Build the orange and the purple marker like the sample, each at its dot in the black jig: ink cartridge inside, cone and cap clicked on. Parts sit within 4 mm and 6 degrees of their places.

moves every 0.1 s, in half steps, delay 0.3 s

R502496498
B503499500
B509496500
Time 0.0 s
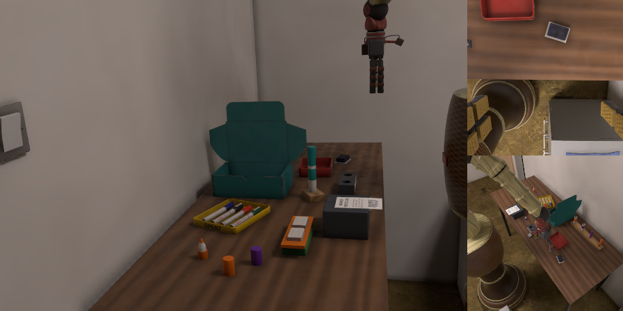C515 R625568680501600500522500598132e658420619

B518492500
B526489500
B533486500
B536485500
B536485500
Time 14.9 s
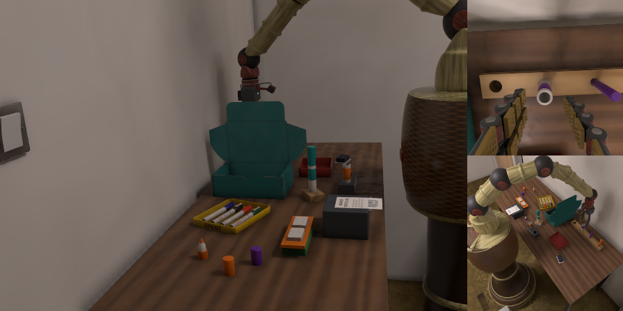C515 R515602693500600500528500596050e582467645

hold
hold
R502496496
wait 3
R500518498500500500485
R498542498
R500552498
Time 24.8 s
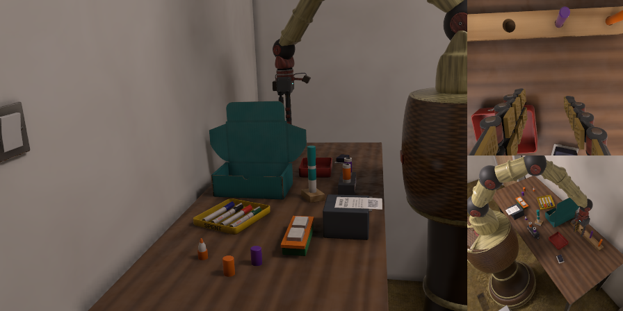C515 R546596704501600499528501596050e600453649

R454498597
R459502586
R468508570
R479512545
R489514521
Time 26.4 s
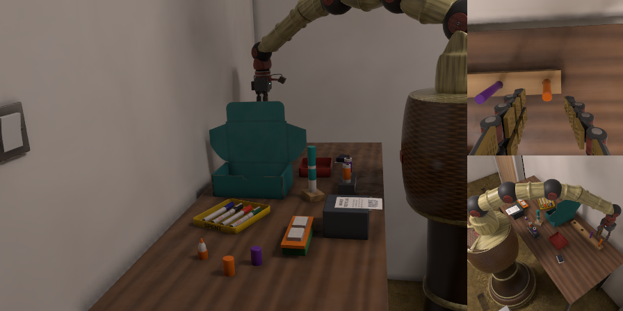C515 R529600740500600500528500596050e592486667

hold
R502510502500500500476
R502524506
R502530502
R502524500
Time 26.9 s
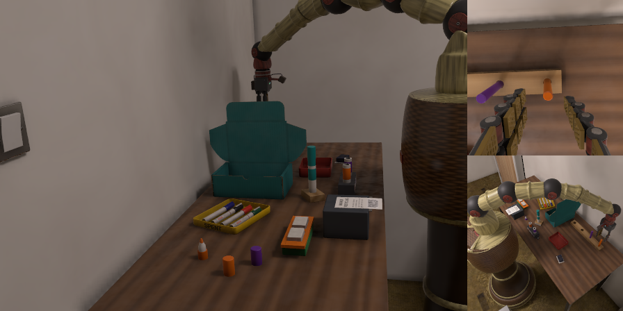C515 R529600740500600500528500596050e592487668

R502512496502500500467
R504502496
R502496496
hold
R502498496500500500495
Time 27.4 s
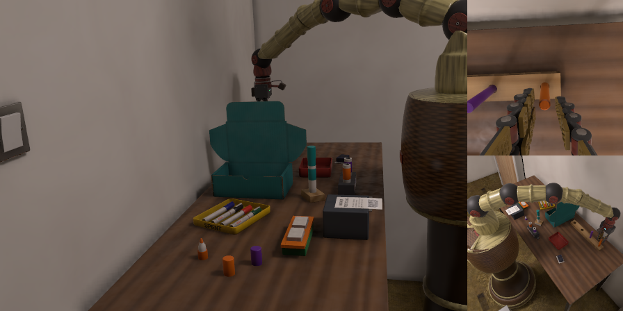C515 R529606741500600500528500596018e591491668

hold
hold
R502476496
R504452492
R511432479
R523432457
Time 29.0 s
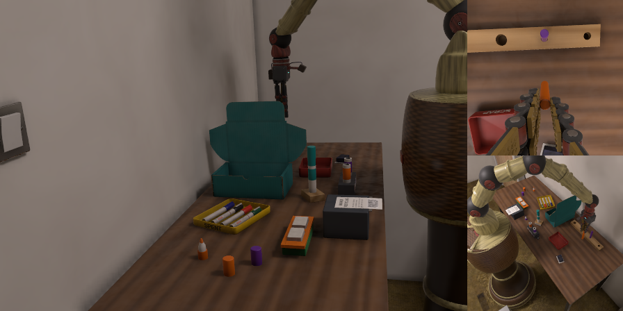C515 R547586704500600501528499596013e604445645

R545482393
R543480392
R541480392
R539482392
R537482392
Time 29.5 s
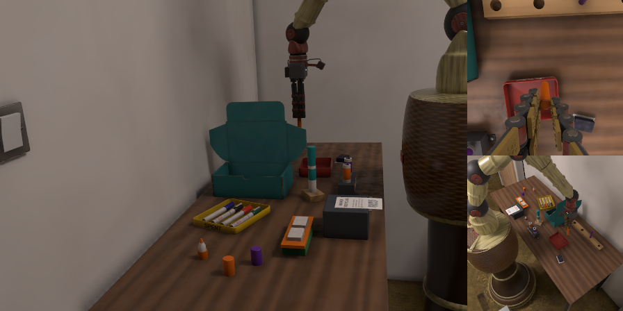C515 R558582679500600501528499596013e610434632

R535482392
R533482390
R533482388
R531482390
R531482390
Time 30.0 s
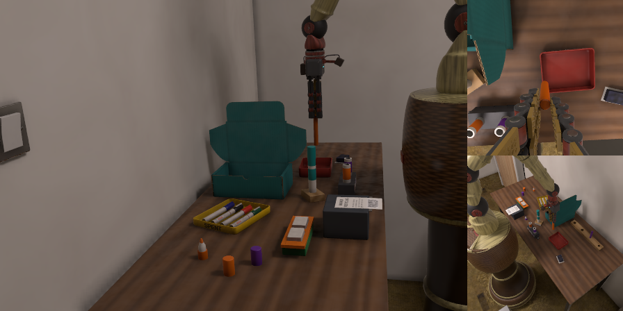C515 R568578650500600501528499596013e619423616

R531484390
R529488392
R526496403
R521502421
R513508449
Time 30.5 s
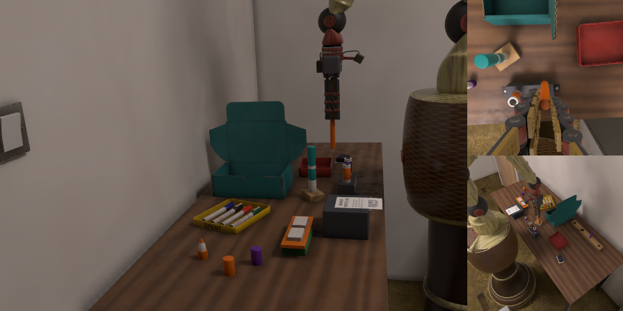C515 R577574621500600502528498596013e628416599

R506512472
R503508490
hold
hold
hold
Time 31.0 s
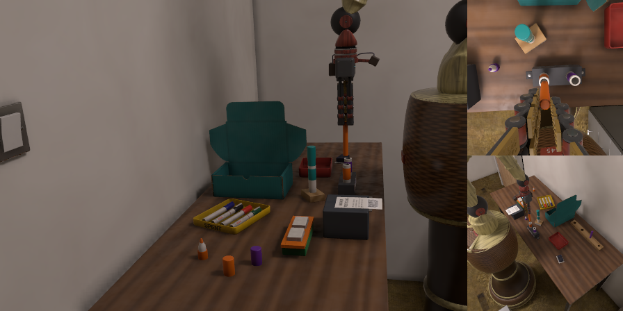C515 R582576603500600501528499596013e630415592

hold
hold
R502500504
hold
hold
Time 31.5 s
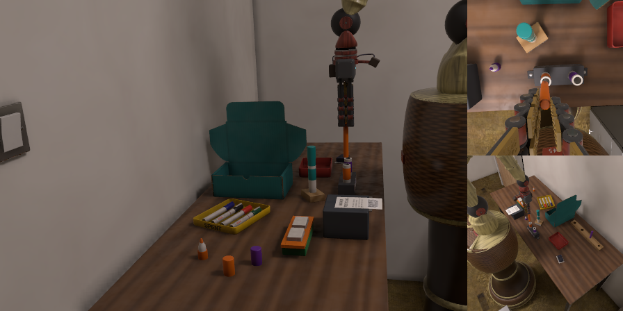C515 R581576602500600501528499596013e631415592

hold
hold
R504514502
R506530504
R504532504
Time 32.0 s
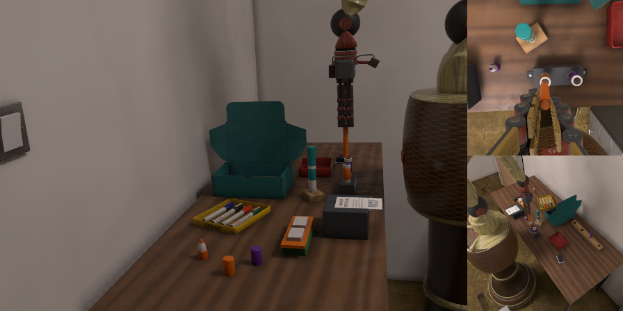C515 R581577603500600501528499596013e630416593

R502526502
R504530500
R504540500
R502550502
R502556502
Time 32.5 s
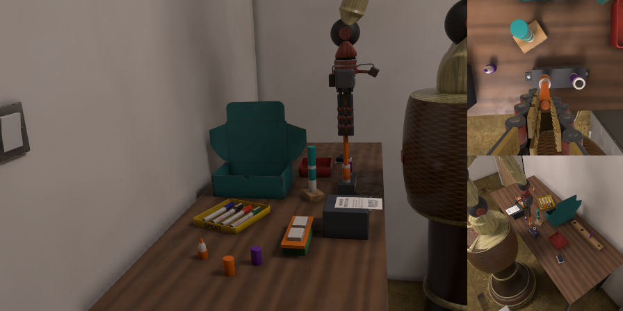C515 R582585603500600501528499596013e622420594

R502558502
R502556502
R504546500
R502532500
R504516500
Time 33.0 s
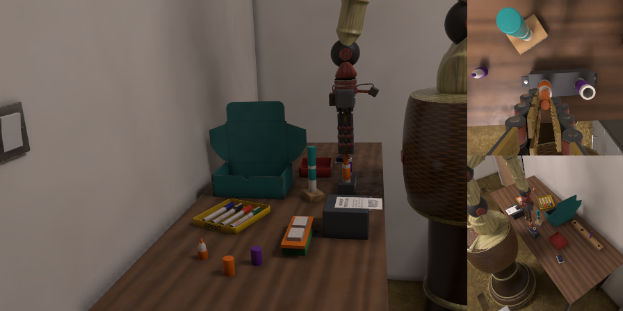C515 R581600603501600500528499596013e609431597

hold
hold
R502498502
hold
hold
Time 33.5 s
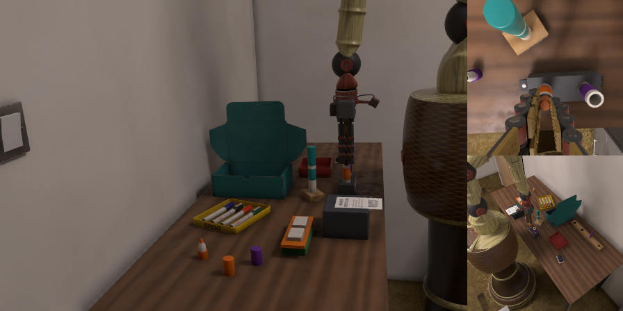C515 R582605603500600501528500596013e605434598

hold
hold
hold
hold
hold
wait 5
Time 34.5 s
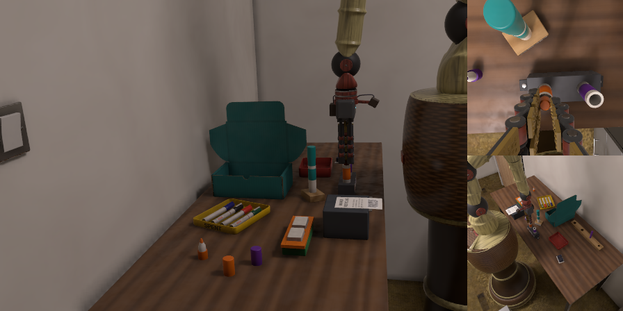C515 R581605603500600500528500596013e605434598

R502498502500500500511
hold
hold
hold
hold
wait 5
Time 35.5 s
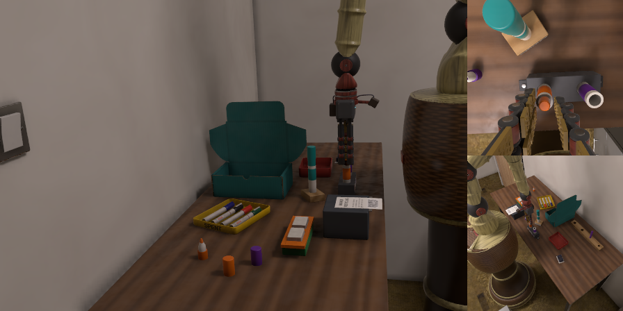C515 R581605603500600500528500596024e605434598

hold
R504480500500500500526
R502462506
R496458526
R491466550
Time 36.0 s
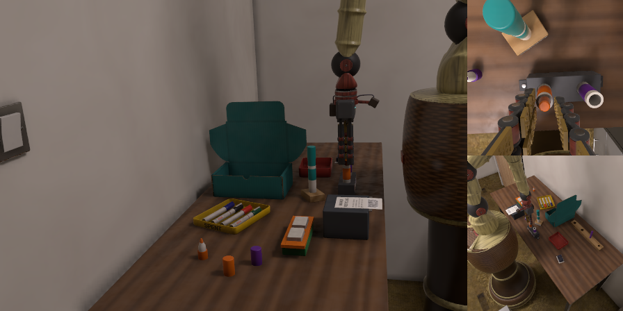C515 R581605603500600500528500596024e605434598

R481476577
R476484597
R475492605
R473494607
R473494607
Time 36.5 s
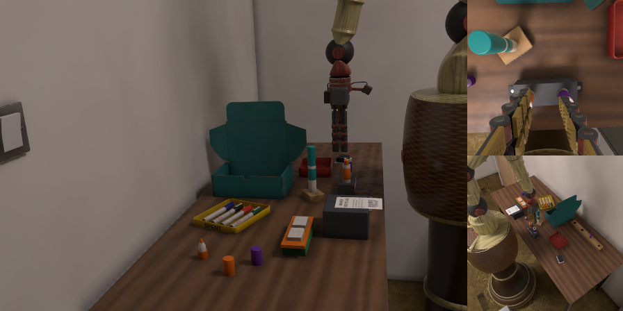C515 R578596618500600500528500596046e611429606

R473494605
R471496604
R466498602
R460496602
R456496597
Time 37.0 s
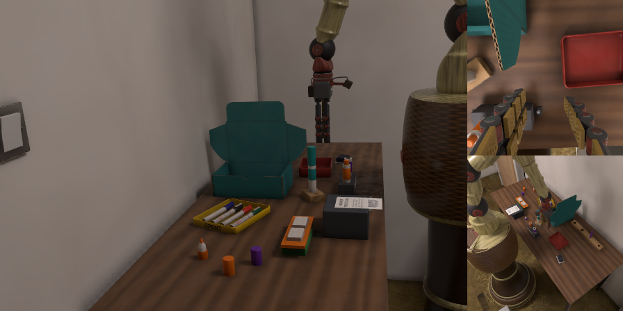C515 R570595646500600499528501596050e610433620

R452496595
R450496593
R444496591
R440496588
R437496584
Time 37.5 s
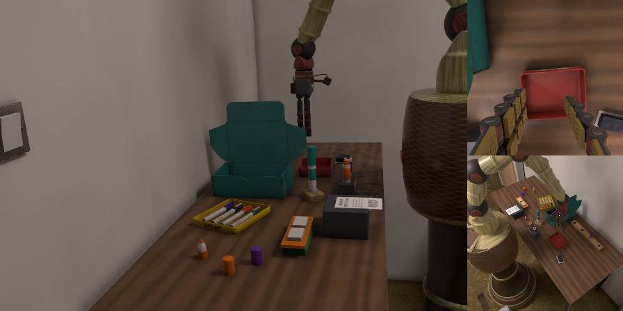C515 R559595670500600499528500596050e606439631

R435494582
R433494578
R431496578
R431498578
R433502574
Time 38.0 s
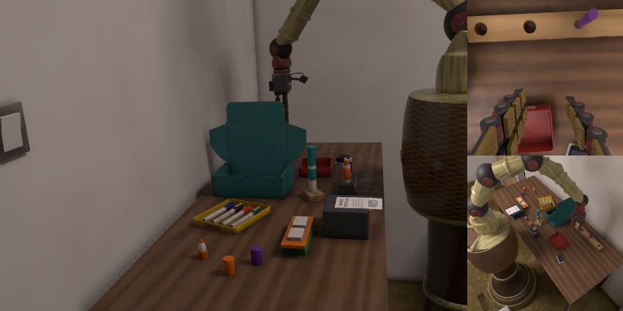C515 R540595696501600500528500596050e597453645

R442506565
R455510551
R472512532
R487512515
R496506504
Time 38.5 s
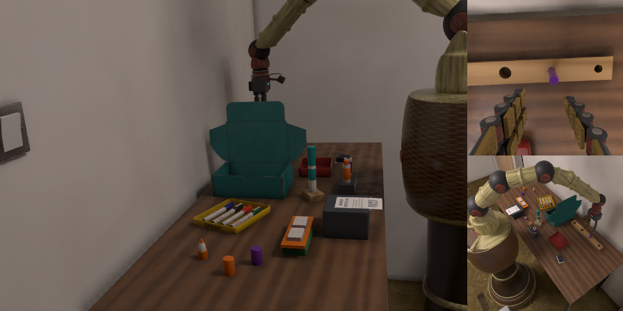C515 R525597714501600500528500596050e590468653

hold
R502496498500500502500
hold
hold
hold
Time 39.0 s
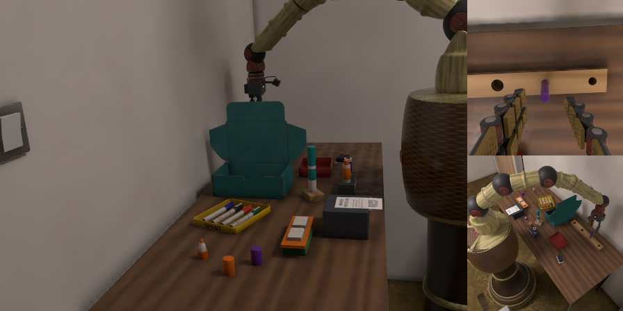C515 R521599717500600500528500596050e588475656

hold
R502496494
R502494492
hold
hold
hold
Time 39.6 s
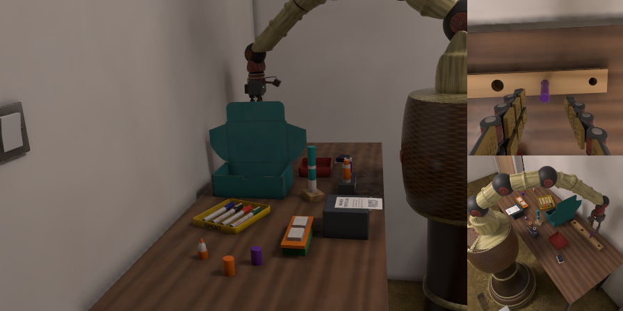C515 R522600717500600500528500596050e588475656

R502512500500500500476
R500526502
R502532500
R502522498
R502512498502500500461
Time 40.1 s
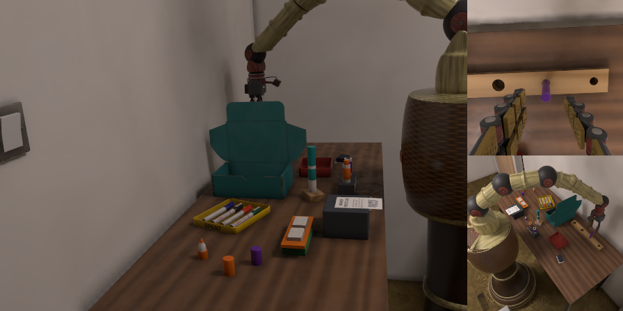C515 R522601717500600500528500596050e587477656

hold
hold
R502496496
hold
hold
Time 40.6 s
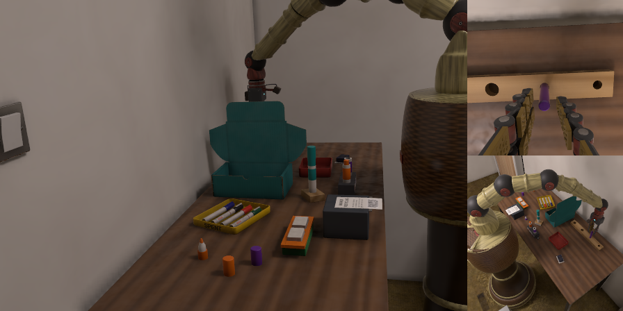C515 R521607718500600500528500596026e586479657

hold
R502476498500500502496
R502454494
R511434485500500500500
R524434465
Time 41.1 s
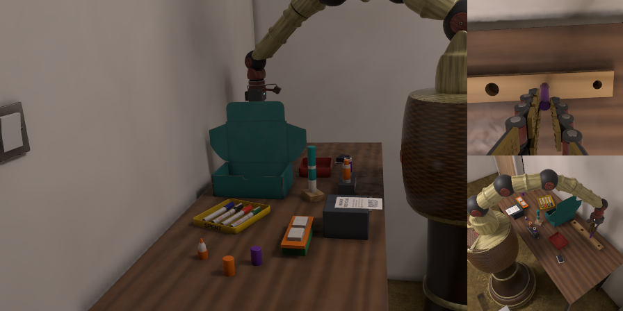C515 R522606717500600500528500596013e587478657

R538438442
R551448423
R560462412
R560470410
R560476408
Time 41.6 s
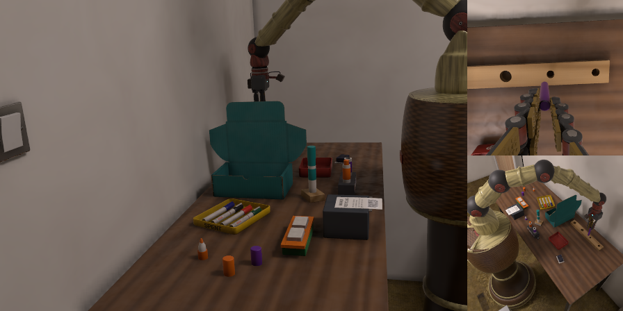C515 R527592709499600501528499596013e593459649

R560478408
R562480408
R562478408
R562478408
R562478408
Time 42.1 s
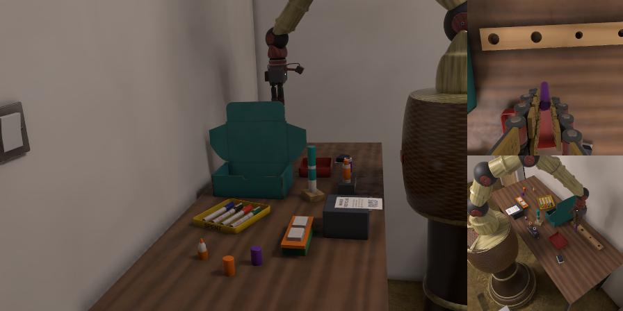C515 R541586687499600501528499596013e601444638

R560480408
R560478410
R562478408
R562478408
R562480408
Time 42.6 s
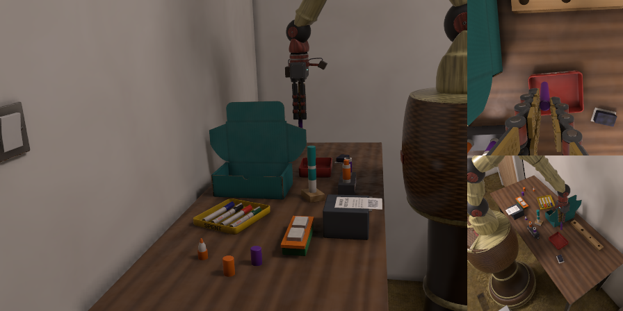C515 R557581663499600501528499596013e612430623

R560480410
R560482410
R560486412
R553492421
R542498436
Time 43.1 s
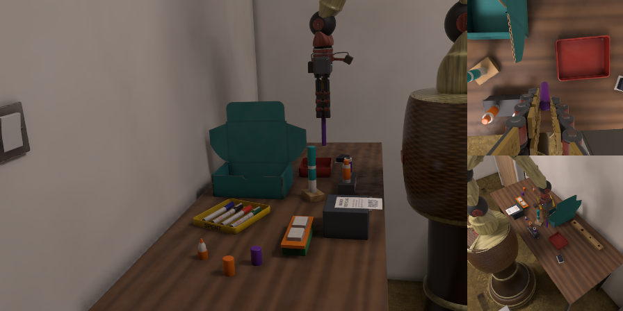C515 R573576639499600501528499596013e625420608

R529506460
R517512479
R506508492
hold
hold
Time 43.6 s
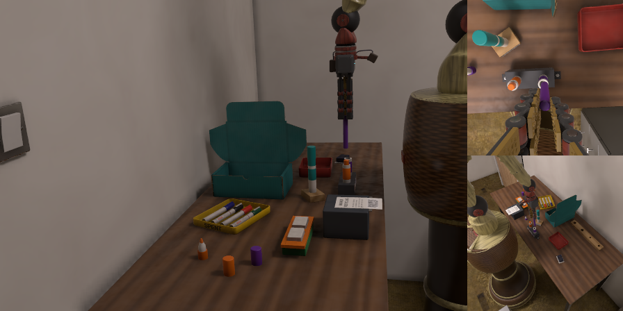C515 R586575620500600501528499596013e634416598

hold
hold
hold
R502500504
hold
